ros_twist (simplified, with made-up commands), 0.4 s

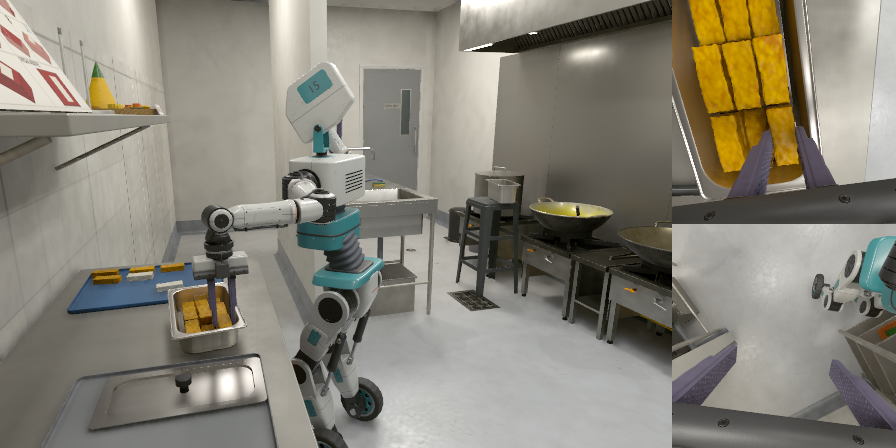R 233 -451 423, 0 0 -100, 0 100 0, 128. L -18 735 61, 0 0 -100, -69 -72 0, 32. Base. Camera -719 1567 555, 41 -88 -23, -91 -42 -1

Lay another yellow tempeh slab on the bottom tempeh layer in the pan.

right_twist: {linear: {x: 0.000, y: 0.000, z: 0.000}, angular: {x: 0.00, y: 0.00, z: 0.00}}
right_gripper: {position: 0.128}
left_twist: {linear: {x: 0.000, y: 0.000, z: -0.007}, angular: {x: 0.00, y: 0.00, z: 0.00}}
left_gripper: {position: 0.036}
cmd_vel: {linear: {x: 0.000, y: 0.000}, angular: {z: 0.000}}
